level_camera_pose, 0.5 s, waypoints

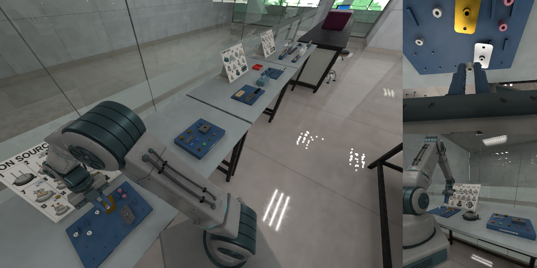R -368 598 202, 28 93 -23, 62 0 78, 13. Base. Camera 698, 0 71 70, 100 0 0
R408649300528593477562500578013 B500500500

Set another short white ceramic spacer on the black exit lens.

R438634338529593477562500578008
